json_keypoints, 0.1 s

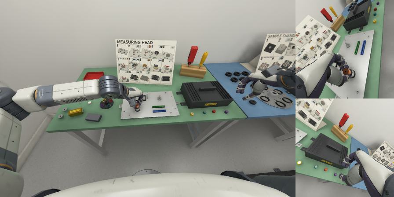R 395 -455 190, 0 0 -100, 98 -21 0, 26, tips 15 26 124, 23 67 125, 6 67 125, -10 40 66, -21 39 60. L 473 28 65, 0 0 -100, -70 71 0, 17, tips 15 -29 125, 24 -61 125, 6 -61 124, -10 -43 56, -22 -41 51. Base. Head -5 49. Camera 128 -6 510, 65 -5 -76, -8 -100 0
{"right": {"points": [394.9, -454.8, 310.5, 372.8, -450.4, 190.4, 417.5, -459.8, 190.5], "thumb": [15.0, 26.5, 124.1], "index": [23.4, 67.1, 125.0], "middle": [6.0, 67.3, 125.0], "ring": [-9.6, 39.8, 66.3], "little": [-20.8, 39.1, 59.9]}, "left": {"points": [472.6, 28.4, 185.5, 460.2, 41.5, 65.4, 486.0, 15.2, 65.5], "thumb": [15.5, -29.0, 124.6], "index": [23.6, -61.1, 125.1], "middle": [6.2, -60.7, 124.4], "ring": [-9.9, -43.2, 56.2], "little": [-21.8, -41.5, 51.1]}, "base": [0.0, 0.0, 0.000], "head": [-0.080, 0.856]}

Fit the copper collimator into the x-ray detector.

{"right": {"points": [395.1, -454.9, 310.7, 373.0, -450.4, 190.6, 417.7, -459.9, 190.7], "thumb": [15.1, 26.4, 124.1], "index": [23.9, 66.6, 125.5], "middle": [6.0, 66.9, 125.5], "ring": [-9.7, 39.7, 66.2], "little": [-20.6, 39.1, 60.1]}, "left": {"points": [472.3, 28.4, 185.0, 465.1, 36.3, 64.9, 480.5, 20.6, 65.0], "thumb": [16.2, -37.0, 122.2], "index": [23.2, -57.5, 124.1], "middle": [6.1, -57.3, 123.0], "ring": [-10.0, -43.4, 56.1], "little": [-21.4, -41.5, 51.1]}}
